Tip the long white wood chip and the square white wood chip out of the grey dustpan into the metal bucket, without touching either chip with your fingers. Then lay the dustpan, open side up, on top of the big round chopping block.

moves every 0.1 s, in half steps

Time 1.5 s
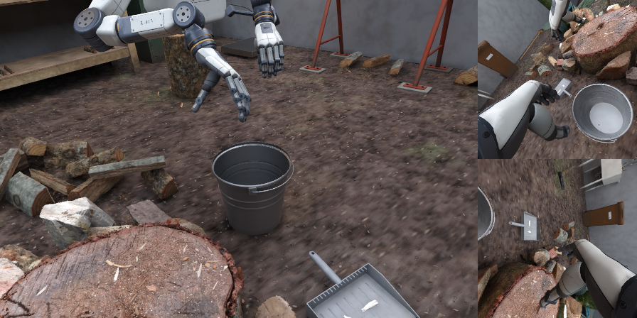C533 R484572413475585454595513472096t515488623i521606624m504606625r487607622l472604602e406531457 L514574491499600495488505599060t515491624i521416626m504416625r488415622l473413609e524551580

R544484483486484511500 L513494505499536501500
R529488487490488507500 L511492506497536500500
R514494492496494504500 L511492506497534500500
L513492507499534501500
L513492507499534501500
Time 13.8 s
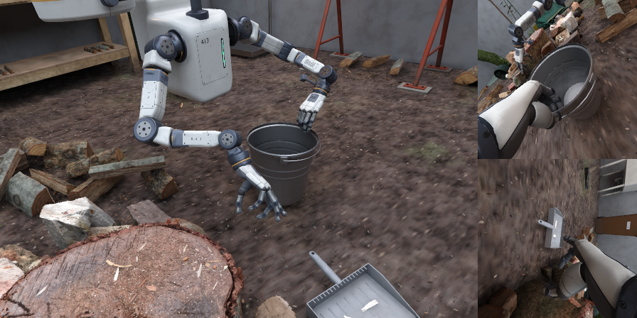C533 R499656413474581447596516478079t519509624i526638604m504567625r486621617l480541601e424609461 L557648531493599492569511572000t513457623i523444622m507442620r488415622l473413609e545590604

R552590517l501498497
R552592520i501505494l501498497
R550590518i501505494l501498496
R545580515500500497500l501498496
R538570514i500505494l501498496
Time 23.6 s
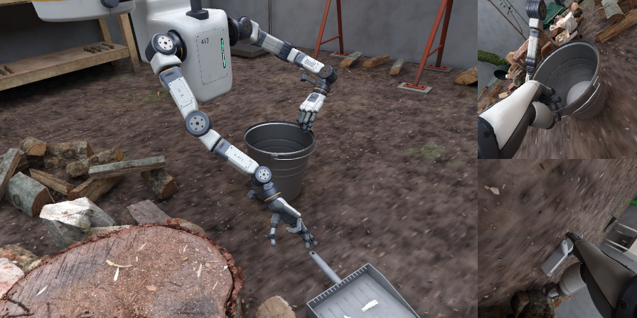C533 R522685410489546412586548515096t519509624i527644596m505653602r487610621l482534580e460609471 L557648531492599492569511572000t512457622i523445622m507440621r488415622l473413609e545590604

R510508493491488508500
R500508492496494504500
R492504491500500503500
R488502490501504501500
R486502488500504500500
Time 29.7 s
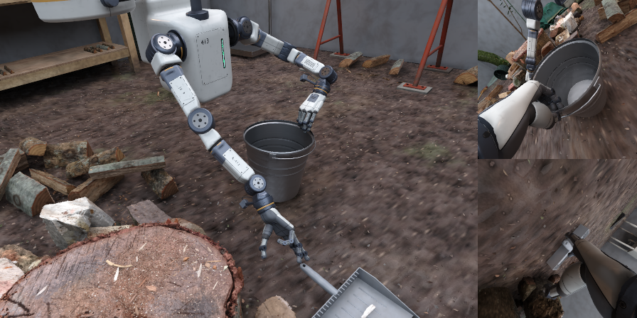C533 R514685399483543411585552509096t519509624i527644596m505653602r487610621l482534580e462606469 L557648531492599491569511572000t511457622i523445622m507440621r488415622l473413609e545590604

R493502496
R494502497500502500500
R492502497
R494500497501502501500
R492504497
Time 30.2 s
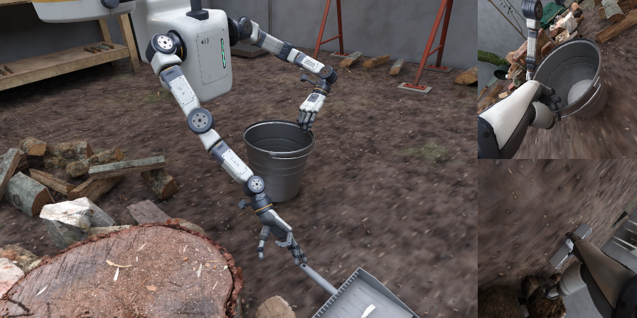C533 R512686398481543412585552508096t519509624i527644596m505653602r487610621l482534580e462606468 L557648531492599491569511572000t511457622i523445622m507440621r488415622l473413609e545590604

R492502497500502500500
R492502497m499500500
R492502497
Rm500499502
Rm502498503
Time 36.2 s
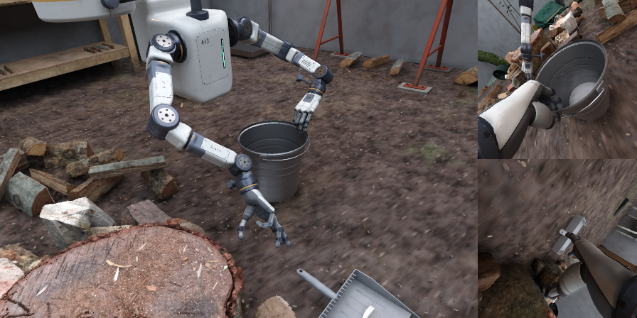C533 R499669402473544415586551499096t519509624i527644596m505653602r487610621l482534580e438594448 L553647530493599492569510572000t510457622i522448620m507440621r488415622l473413609e544589606

R500500500e522470485
Re523470486
Re526472489
R500500500e527472491
Re529472492
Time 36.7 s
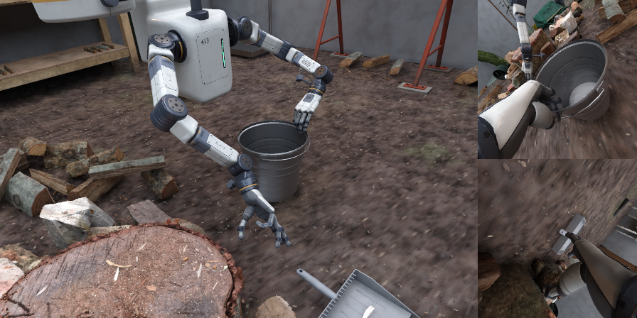C533 R499669402473544415586551499096t519509624i527644596m505653602r487610621l482534580e444586444 L553647530493599492569510572000t510457622i522448620m507440621r488415622l473413609e544589606

Rt496495500i499494507m499492508r500495501l500502506e530472494 Lt507474486i498511494m498512494
R498488507500508497500t496498500i495454528m499442524r500485501l494525528 L496500498t503488495i499505498m499506498
R495472518502520493500i494444528m499442522l490556527e504480493 L494500497500500503500t500501500i500499500m500499500
R498466524505530487500t499500500r500488500e503484494 L494498497t501502500i500497500m501497500r500497500l500499500
R502468523505532485500t500499500i498482504r500495500 Lt501503500i501495501m501495501r500495500l500495499
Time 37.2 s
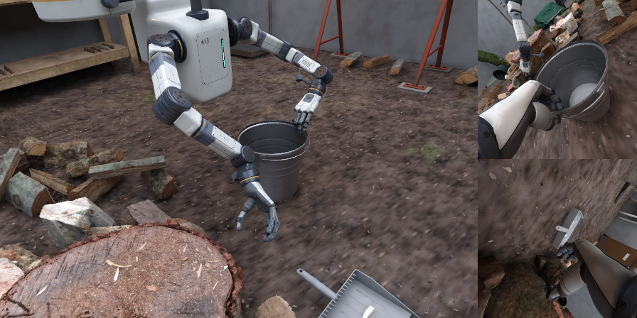C533 R498663406463548421589544486071t515506624i521590625m504595625r487594622l472585610e448580443 L552647530492599492568511572003t509461623i522447620m507439621r488414622l472413609e544590606

R504470521503534483500i500495500m500495500r500495500 L497500497t503518501i501483504m500485503r500487500l500489497
R504472521503534483500t500494500m500495500r500495500 Lt505533500i500473505m499480504r500483500l500484494
R505470523505532485500t500495500m500495500 Lt506533500i499476504m498480503r500489500l500490496
R502470523505532485500m500495500 L500500500t503517500i498485501m497490501r500496500l500498499
R502470520503534483500t500508500i500496500m501500500 Lt501503500i498493500m498496500r500504500l500504502
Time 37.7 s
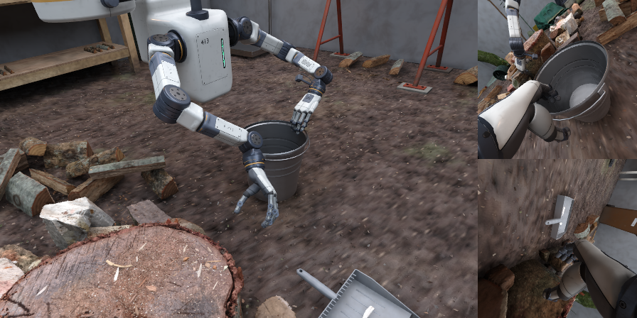C533 R498655413449559437586531460072t515501625i521587625m504589625r487588622l472590609e448578442 L552647530492599492568511572061t515494624i522419625m505416625r487398622l472400604e544590606

R502472520503534483500t500501500i500500501m500499500 Lr500507500l500506503
R504472521505532485500t500504500m500499500e507490499 Lm499499501r500508500l500507503
R502470520505532485500i500502500l501499501 Lr500509500l500508503
R502468520503532483500 L501494501r500509500
R501470521505532485500l501500500 L503486503r500508500l500504501
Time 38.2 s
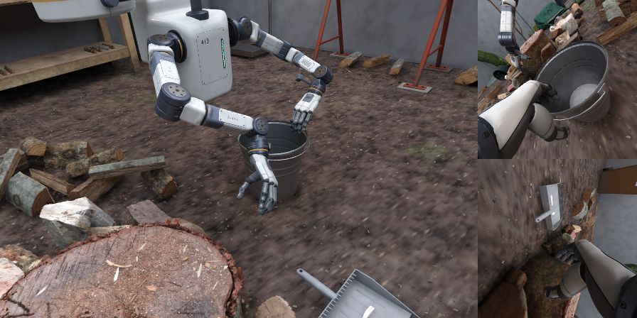C533 R498648419443570456574520436067t515506625i521587625m504588625r487588622l473589609e449577442 L552646530492599492568511572060t514491624i521416625m504415626r488411622l472410609e544589606

R501470521506532483500 L504474504l500503501
R499472520505534485500l500501500 L507460507l500503500
R499472520505534485500e506486497 L517448515l500502500
R501470521503532483500e504480496 L526438525
R501470521503532483500 L537438536
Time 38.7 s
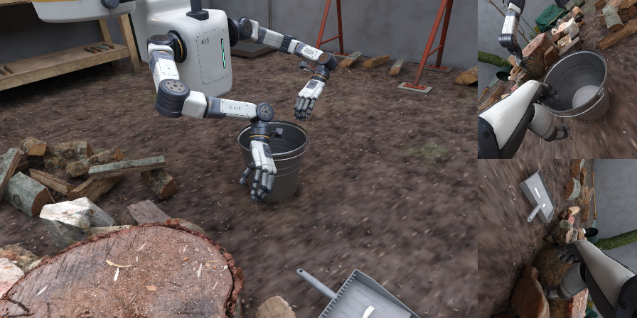C533 R499640426445581477554513417066t515506625i521587625m504588625r487588622l473590609e450574441 L556633534492599492569511572060t514491624i521416625m504415626r488415622l472413609e546583609

R499474523505532485500 L547444549
R499476528505532485500 L559454562
R501482533505532485500 L565468568
R500486541506534483500 L570478574
R499490545506534483500 L573488577
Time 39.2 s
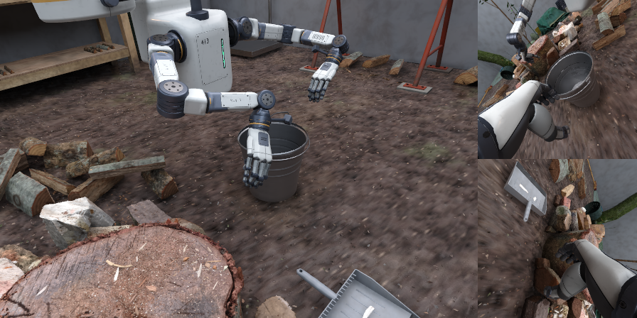C533 R499635436455589497527511404066t515506625i521587625m504588625r487588622l473590609e450575441 L573623552492599491568512572060t514491624i521416625m504415626r488415622l472413609e546573613

R499494545505532485500e507500502 L567494571
R499494548505532485500e511488500 L560496564
R497492549503532483500e513480499 L545496548
R497494549503534483500e513478499 L529498531
R497494549505534485500e509478497 L514502515
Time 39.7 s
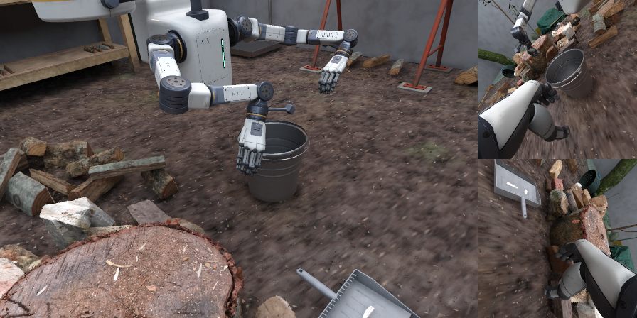C533 R499634450472595512498512401066t515506625i521587625m504588625r487588622l473590609e452572441 L586622566492599491568512572060t514491624i521416625m504415626r488415622l472413609e549575609

R497494549506534483500e510478499
R497494549506534483500e510476499
R499494548505532485500e510476499 L500500500
R497494549505532485500e510486502
R499496551506534483500e506504503
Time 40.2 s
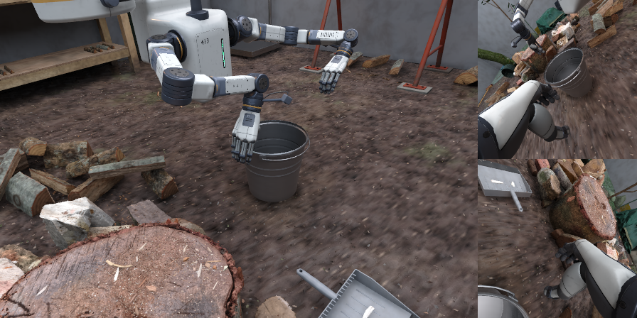C533 R499632464493597522471520406066t515506625i521587625m504588625r487588622l473590609e455566441 L586622566492599492569511572060t514491624i521416625m504415626r488415622l472413609e549575608

R503502552506534483500e507514504
R504506554505532485500
R506510553503530486500
R509512547503526486500
R509512536503520489500
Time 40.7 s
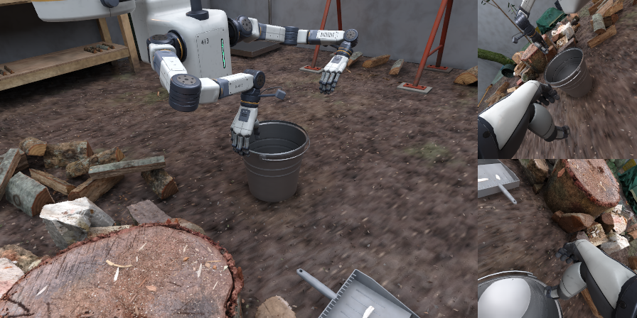C533 R502634478514596525450529418066t515506625i521587625m504588625r487588622l473590609e458571444 L586622566492599492569511572060t514491624i521416625m504415626r488415622l472413609e549575608

R506508524502512493500e504530510
R504504513502506496500e498526507
hold
hold
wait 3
R499500499
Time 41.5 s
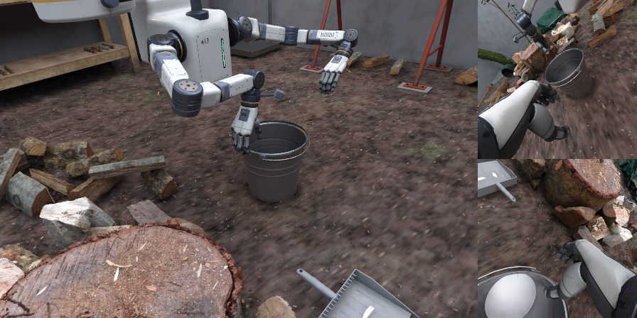C533 R502635480517595526447531421066t515506625i521587625m504588625r487588622l473590609e458576445 L586622566492599492569511572060t514491624i521416625m504415626r488415622l472413609e549575608

hold
hold
R501512504t500501500i500497500m500498500r500498500l500498500
R501526510t500504500i500494500m500495500r500495500l500495500e504524510
R505542517500502500500e505542517
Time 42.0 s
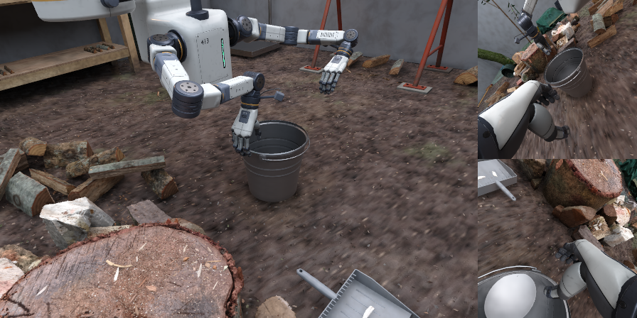C533 R502638481517595526447531421063t515507625i521585625m504586625r488586622l473587609e459578446 L586622566492599492569511572060t514491624i521416625m504415626r488415622l472413609e549575608

R508552520t500504500i500495500m500495500r500495500l500495500e508548523
R508552520500502500500t500504500i500497500m500496500r500496500e508540523
R507546516t500504500
R507542513t500504500m500498500r500498500
R507536510t500506500i500496500m500498500
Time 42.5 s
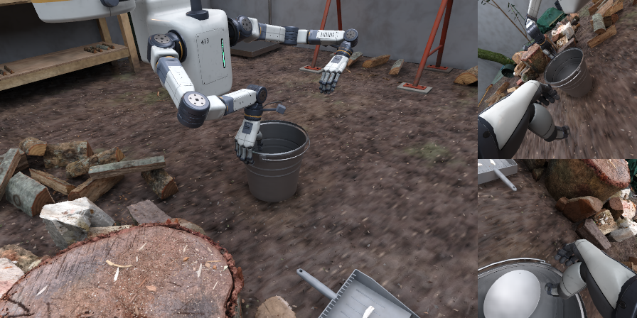C533 R504651486517595525446531422052t515513625i521580625m504580625r488581622l473582609e461588451 L586622566492599492569511572060t514491624i521416625m504415626r488415622l472413609e549575608

R504526507t500501500i500499500m500499500
R501516504
R501510501
Ri500501500
R500500500
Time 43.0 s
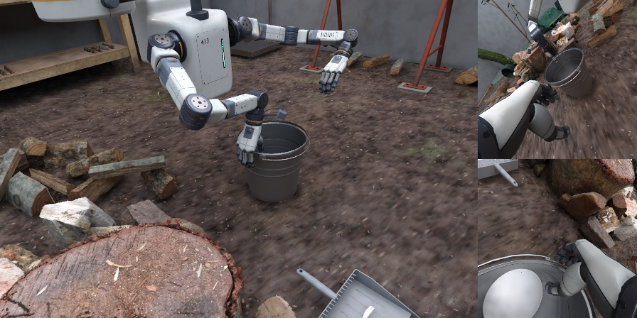C533 R505655487518595525446531422050t515514625i521579625m504579625r488580622l473582609e461590453 L586622566492599492569511572060t514491624i521416625m504415626r488415622l472413609e549575608

hold
Rt501508500i500492500m500492500r500493500
Rt502521500i501492501m499492502r498491502
Rt503529496i501484497m500484495r499486498
Rt503529494i501484496m500484494r500485497
Rt504527492i500484496m501485494r501485495
